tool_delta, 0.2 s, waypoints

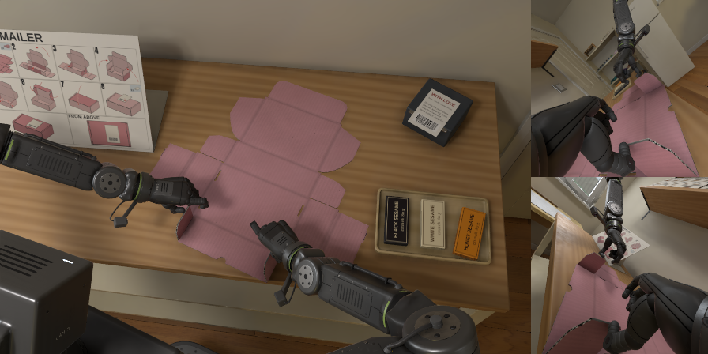R -69 1062 384, -24 93 28, -59 -37 72, 25, tips 13 14 90, 13 68 91, 5 37 62, -8 33 56, -18 32 50. L -229 1063 467, 35 93 0, -93 35 1, 23, tips 13 -16 89, 13 -68 91, 5 -36 62, -8 -33 56, -17 -33 50. Base. Camera 1140, -6 89 45, 100 6 0

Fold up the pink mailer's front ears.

R510521541505490523504t503497501i499500500m500500501r500500499l500500501 L510473542496492478505t501506501i499500500m500500500l500500500 B500501500
